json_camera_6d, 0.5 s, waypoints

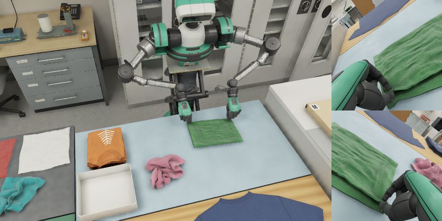R 144 68 1680, 14 74 65, 18 63 -76, 0, tips 16 38 123, 16 55 124, 7 45 62, -10 43 56, -22 42 51. L 394 50 1698, -9 78 62, -19 -63 75, 0, tips 16 -37 124, 17 -54 124, 7 -45 63, -10 -43 56, -22 -42 51. Base. Camera 2077, -1 -70 -71
{"right": {"position": [0.144, 0.068, 1.680], "rotation": [0.973, -0.226, 0.044, 0.180, 0.628, -0.758], "gripper": 0.000, "thumb": [0.016, 0.038, 0.123], "index": [0.016, 0.055, 0.124], "middle": [0.007, 0.045, 0.062], "ring": [-0.010, 0.043, 0.056], "little": [-0.022, 0.042, 0.051]}, "left": {"position": [0.394, 0.050, 1.698], "rotation": [-0.978, 0.053, -0.204, -0.191, -0.628, 0.754], "gripper": 0.000, "thumb": [0.016, -0.037, 0.124], "index": [0.017, -0.054, 0.124], "middle": [0.007, -0.045, 0.063], "ring": [-0.010, -0.043, 0.056], "little": [-0.022, -0.042, 0.051]}, "base": [0.000, 0.000, 0.000]}

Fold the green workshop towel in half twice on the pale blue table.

{"right": {"position": [0.144, 0.068, 1.686], "rotation": [0.973, -0.226, 0.043, 0.180, 0.628, -0.757], "gripper": 0.000, "thumb": [0.017, 0.056, 0.116], "index": [0.019, 0.039, 0.117], "middle": [0.007, 0.045, 0.062], "ring": [-0.010, 0.042, 0.056], "little": [-0.022, 0.042, 0.051]}, "left": {"position": [0.393, 0.050, 1.705], "rotation": [-0.977, 0.053, -0.204, -0.192, -0.628, 0.754], "gripper": 0.000, "thumb": [0.018, -0.057, 0.116], "index": [0.019, -0.037, 0.117], "middle": [0.007, -0.044, 0.063], "ring": [-0.010, -0.043, 0.056], "little": [-0.021, -0.042, 0.051]}, "base": [0.000, 0.000, 0.000]}
